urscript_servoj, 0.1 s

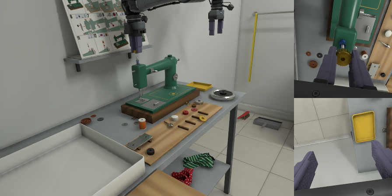R joints 61 84 -123 129 -35 -36 116, 159 -365 331, 0 0 -100, 0 100 0, 94. L joints -23 3 -9 117 -15 -93 115, 284 179 308, 0 0 -100, -100 0 0, 24. Torso joints 767. Base. Camera -430 854 449, 66 -66 -36, -73 -68 -7
servoj([1.0651, 1.4731, -2.1536, 2.2573, -0.6194, -0.6364, 2.0322]) # right
rq_move(0) # right
servoj([-0.4096, 0.0589, -0.1655, 2.0407, -0.2611, -1.6311, 2.0096]) # left
rq_move(189) # left
set_torso([0.767])
set_base([0.000, 0.000, 0.0000])

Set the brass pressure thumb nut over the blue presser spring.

servoj([-0.4039, 0.0778, -0.1786, 1.9905, -0.2531, -1.5783, 2.0213]) # left
rq_move(204) # left
set_base([0.000, 0.000, 0.0001])
